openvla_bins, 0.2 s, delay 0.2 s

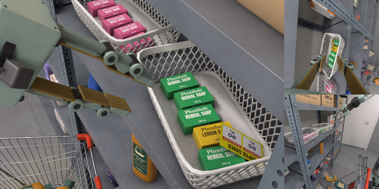R -25 -8 563, 70 25 67, -59 73 34, 50. Camera 1308, 0 -72 -69

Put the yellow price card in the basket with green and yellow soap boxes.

128 128 128 128 128 128 72
